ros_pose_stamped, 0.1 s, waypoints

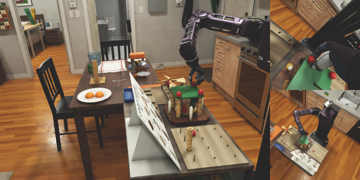R 407 -133 165, 27 -1 -96, -96 4 -27, 20, tips 12 23 104, 20 56 105, 6 54 105, -9 35 48, -18 35 44. Base. Camera 800 914 617, -6 -91 -40, -99 9 -5
pose: {position: {x: 0.4071, y: -0.1333, z: 0.1654}, orientation: {x: -0.687, y: 0.713, z: -0.097, w: 0.096}}
gripper: {position: 0.0196}
thumb: {thumb_x: 0.0116, thumb_y: 0.0229, thumb_z: 0.1042}
index: {index_x: 0.0201, index_y: 0.0560, index_z: 0.1050}
middle: {middle_x: 0.0056, middle_y: 0.0543, middle_z: 0.1053}
ring: {ring_x: -0.0087, ring_y: 0.0351, ring_z: 0.0485}
little: {little_x: -0.0183, little_y: 0.0349, little_z: 0.0440}
base: {forward: 0.0000, left: 0.0000, turn_left: 0.000}

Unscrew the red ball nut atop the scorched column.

pose: {position: {x: 0.4070, y: -0.1347, z: 0.1649}, orientation: {x: -0.905, y: 0.406, z: -0.056, w: 0.118}}
gripper: {position: 0.0048}
thumb: {thumb_x: 0.0116, thumb_y: 0.0284, thumb_z: 0.1029}
index: {index_x: 0.0193, index_y: 0.0536, index_z: 0.1045}
middle: {middle_x: 0.0055, middle_y: 0.0502, middle_z: 0.1040}
ring: {ring_x: -0.0079, ring_y: 0.0344, ring_z: 0.0492}
little: {little_x: -0.0179, little_y: 0.0344, little_z: 0.0443}
base: {forward: 0.0004, left: -0.0005, turn_left: 0.001}
